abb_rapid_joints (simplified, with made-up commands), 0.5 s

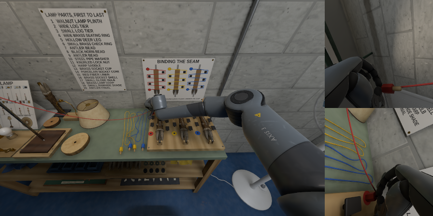R joints 90 27 -107 76 39 -33 54, 711 67 788, 39 -20 -90, 65 75 12, 0, tips 15 38 107, 24 49 106, 6 44 69, -13 41 62. L joints 62 109 13 69 59 -57 -41, 294 725 1566, 48 87 -12, -64 25 -73, 0, tips 18 -38 107, 24 -52 109, 6 -44 69, -13 -41 61. Torso joints 522. Base. Head 0 40. Camera 132 0 1287, 77 0 -64, 0 -100 0
T_ROB_R: MoveAbsJ [89.8,27.4,-106.6,76.3,39.0,-32.7,53.7], v10, fine, tool0;
T_ROB_R: g_MoveTo 0.0;
T_ROB_R: Set_thumb [15.1,38.0,107.0];
T_ROB_R: Set_index [24.2,49.4,105.9];
T_ROB_R: Set_middle [5.6,43.8,69.1];
T_ROB_R: Set_ring [-13.3,41.0,61.6];
T_ROB_L: MoveAbsJ [61.7,108.5,13.4,68.7,58.8,-56.8,-41.0], v10, fine, tool0;
T_ROB_L: g_MoveTo 0.0;
T_ROB_L: Set_thumb [17.7,-38.1,106.9];
T_ROB_L: Set_index [24.4,-51.9,108.5];
T_ROB_L: Set_middle [5.6,-44.1,68.8];
T_ROB_L: Set_ring [-13.3,-40.9,60.9];
Set_torso [521.8];
Set_base [0.0,0.0,0.0];
Set_head [-0.1,39.9];

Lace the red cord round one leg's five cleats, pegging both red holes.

T_ROB_R: MoveAbsJ [88.4,26.3,-107.3,74.7,38.5,-32.1,53.6], v30, fine, tool0;
T_ROB_R: Set_thumb [17.3,40.5,106.4];
T_ROB_R: Set_index [24.2,48.1,107.8];
T_ROB_R: Set_middle [5.6,43.8,69.2];
T_ROB_R: Set_ring [-13.1,40.6,61.8];
T_ROB_L: MoveAbsJ [61.3,109.0,12.4,68.5,59.5,-56.0,-40.5], v10, fine, tool0;
T_ROB_L: g_MoveTo 0.3;
T_ROB_L: Set_thumb [18.1,-39.2,106.8];
T_ROB_L: Set_index [24.5,-50.4,107.7];
T_ROB_L: Set_middle [5.6,-44.1,68.1];
T_ROB_L: Set_ring [-13.4,-40.9,61.0];
Set_torso [520.9];
Set_base [0.1,0.0,0.0];
